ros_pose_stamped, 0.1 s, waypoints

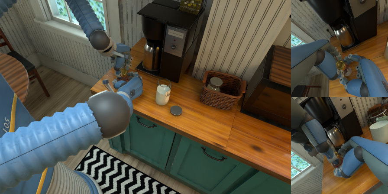R 588 377 967, -15 88 -45, 99 17 0, 62, tips 26 29 198, 42 115 200, 11 117 199, -19 69 90. L 585 385 1026, -1 0 -100, -58 -81 1, 50, tips 26 -35 198, 42 -111 199, 11 -111 199, -18 -66 94. Camera 449 -438 1768, 21 62 -76, 96 -29 3
right_pose: {position: {x: 0.5879, y: 0.3772, z: 0.9671}, orientation: {x: -0.550, y: -0.651, z: -0.336, w: 0.400}}
right_gripper: {position: 0.0616}
right_thumb: {thumb_x: 0.0264, thumb_y: 0.0286, thumb_z: 0.1980}
right_index: {index_x: 0.0416, index_y: 0.1153, index_z: 0.1996}
right_middle: {middle_x: 0.0108, middle_y: 0.1170, middle_z: 0.1993}
right_ring: {ring_x: -0.0186, ring_y: 0.0686, ring_z: 0.0897}
left_pose: {position: {x: 0.5850, y: 0.3850, z: 1.0263}, orientation: {x: 0.952, y: -0.306, z: -0.007, w: 0.002}}
left_gripper: {position: 0.0498}
left_thumb: {thumb_x: 0.0261, thumb_y: -0.0350, thumb_z: 0.1981}
left_index: {index_x: 0.0419, index_y: -0.1106, index_z: 0.1994}
left_middle: {middle_x: 0.0111, middle_y: -0.1108, middle_z: 0.1990}
left_ring: {ring_x: -0.0183, ring_y: -0.0660, ring_z: 0.0943}

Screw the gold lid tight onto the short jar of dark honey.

right_pose: {position: {x: 0.5874, y: 0.3763, z: 0.9664}, orientation: {x: -0.549, y: -0.655, z: -0.337, w: 0.396}}
right_gripper: {position: 0.0479}
right_thumb: {thumb_x: 0.0282, thumb_y: 0.0592, thumb_z: 0.1922}
right_index: {index_x: 0.0407, index_y: 0.0998, index_z: 0.1966}
right_middle: {middle_x: 0.0108, middle_y: 0.1018, middle_z: 0.1952}
right_ring: {ring_x: -0.0186, ring_y: 0.0687, ring_z: 0.0896}
left_pose: {position: {x: 0.5861, y: 0.3848, z: 1.0266}, orientation: {x: 0.847, y: -0.531, z: -0.001, w: 0.002}}
left_gripper: {position: 0.0358}
left_thumb: {thumb_x: 0.0281, thumb_y: -0.0578, thumb_z: 0.1938}
left_index: {index_x: 0.0407, index_y: -0.1015, index_z: 0.1974}
left_middle: {middle_x: 0.0110, middle_y: -0.1014, middle_z: 0.1963}
left_ring: {ring_x: -0.0183, ring_y: -0.0667, ring_z: 0.0915}
